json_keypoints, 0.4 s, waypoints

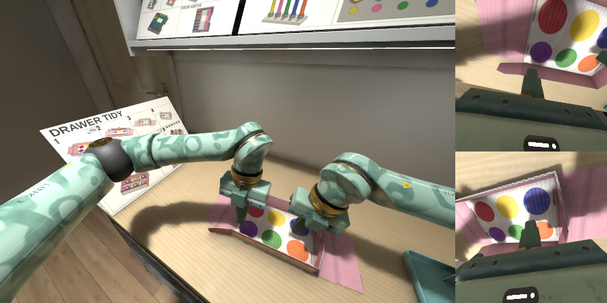R 483 -119 840, 5 19 -98, -23 -95 -20, 0. L 462 32 873, -15 2 -99, -24 -97 2, 0. Base. Camera 224 18 1238, 82 17 -55, 21 -98 0
{"right": {"points": [476.8, -141.8, 957.4, 485.2, -109.2, 841.8, 480.6, -128.3, 837.8]}, "left": {"points": [480.0, 29.9, 992.1, 459.7, 22.2, 873.6, 464.4, 41.6, 873.2]}, "base": [0.0, 0.0, 0.000]}

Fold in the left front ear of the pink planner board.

{"right": {"points": [477.5, -143.4, 925.3, 487.0, -107.3, 810.8, 482.3, -126.6, 806.1]}, "left": {"points": [438.1, 62.3, 954.9, 410.3, 69.6, 837.9, 415.4, 89.1, 839.7]}, "base": [0.0, -0.1, 0.000]}
